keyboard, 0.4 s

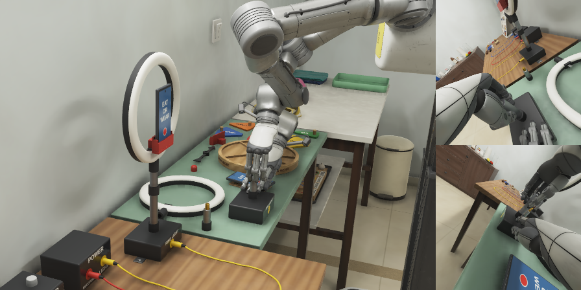R 178 698 1565, -9 99 -15, -47 -17 -86, 40, tips 30 105 101, 29 155 104, 5 166 110, -19 156 105. L 127 593 1441, 1 100 0, 26 0 97, 11, tips 16 -37 134, 26 -65 135, 7 -63 136, -11 -59 131. Base. Camera 1490, 1 33 94, 100 -4 0

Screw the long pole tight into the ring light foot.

R> x15 middle 0 0 1 L> a1 e1 x11 thumb 0 5 3 index 0 -4 1 middle -1 -2 1
